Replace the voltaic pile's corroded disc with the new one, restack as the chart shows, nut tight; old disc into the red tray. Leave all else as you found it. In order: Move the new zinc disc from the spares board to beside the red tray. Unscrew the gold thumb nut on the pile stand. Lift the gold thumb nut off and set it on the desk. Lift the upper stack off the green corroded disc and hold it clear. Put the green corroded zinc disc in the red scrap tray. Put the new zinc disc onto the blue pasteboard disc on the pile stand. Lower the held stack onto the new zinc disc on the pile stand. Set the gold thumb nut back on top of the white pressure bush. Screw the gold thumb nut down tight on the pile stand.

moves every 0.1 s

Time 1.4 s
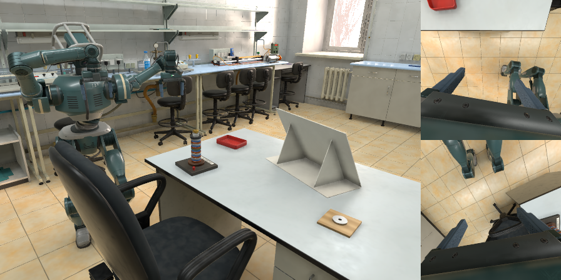C520 R364576601500600500587500549110e294533578 L446585663500600499413500451110e425548734

hold
B499501498
B496503491
B492506482
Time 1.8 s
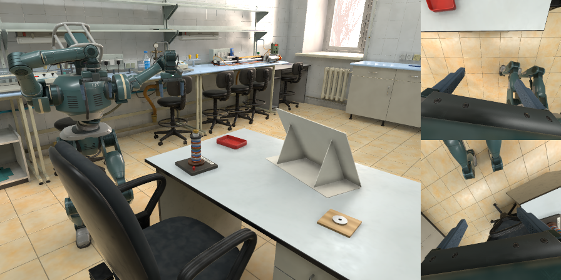C520 R363576601500600500588500547110e293533579 L446586662500600499412500453110e426548734

B487509474
B483511466
B480514458
B477517450
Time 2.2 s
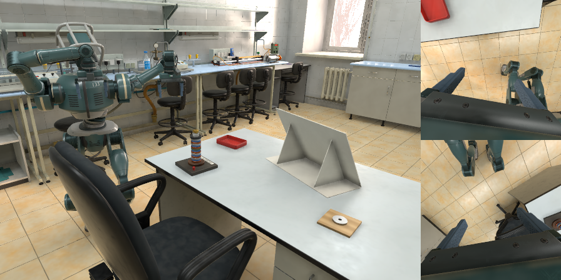C520 R356576606501600500593499537110e284533590 L444585657500600499407500464110e432548730

B474520444
B471522439
B468524433
B467525429
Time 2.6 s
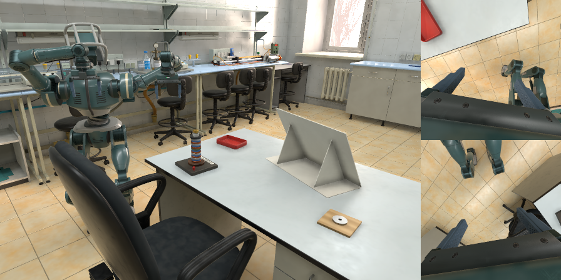C520 R345576615501600500598499518110e272533613 L442585648500600499402500483110e443548723

B466526425
B465527422
B463528421
B463529420
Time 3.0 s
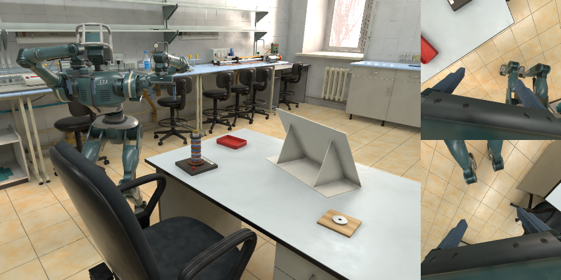C520 R333576629501600500600499493110e262533644 L435585638500600500400500507110e455548710

B463529420
B464528422
B465527424
B467526427
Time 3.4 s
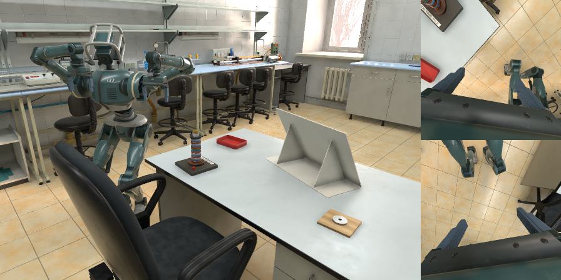C520 R326576646501600500595499470110e261533678 L427585629500600500405500531110e464548694

B468525430
B470523435
B472520441
B475518447
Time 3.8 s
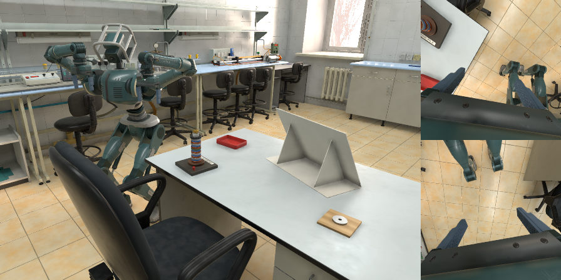C520 R323576660500600500588499452110e266533705 L419585624500600500413500548110e468548680

B478516454
B482513462
B486510470
B490507478
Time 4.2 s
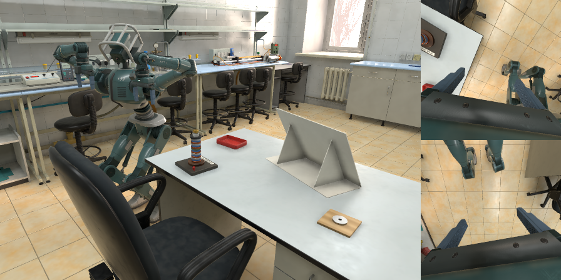C520 R323576668500600500582499442110e272533721 L415585622499600500418500558110e469548671

B493505486
B497502494
B498500498
B496500497
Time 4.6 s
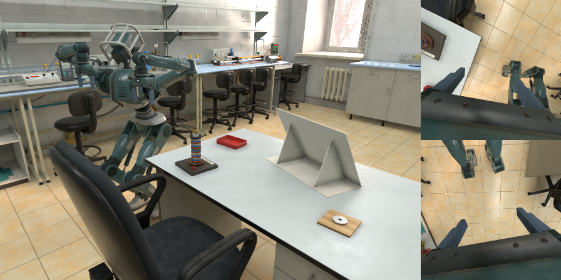C520 R323576669500600500581500441110e273533724 L414586622499600500420500559110e469548670

B491500493
B487500490
B483500488
B480501486
